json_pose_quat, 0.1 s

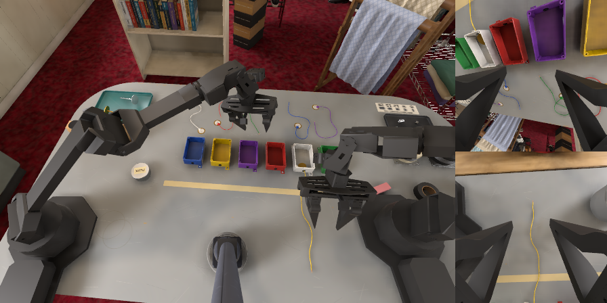R 50 -225 975, -55 5 -83, 8 100 1, 50. L 339 -86 960, -5 -31 -95, 35 89 -30, 66. Camera -91 0 1504, 53 0 -85, -1 -100 0
{"right": {"position": [0.050, -0.225, 0.975], "rotation": [0.287, -0.036, -0.957, -0.015], "gripper": 0.050}, "left": {"position": [0.339, -0.086, 0.960], "rotation": [0.005, 0.177, 0.972, -0.157], "gripper": 0.066}}

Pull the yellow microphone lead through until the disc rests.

{"right": {"position": [0.051, -0.225, 0.976], "rotation": [0.286, -0.036, -0.958, -0.015]}, "left": {"rotation": [0.005, 0.177, 0.971, -0.158]}}
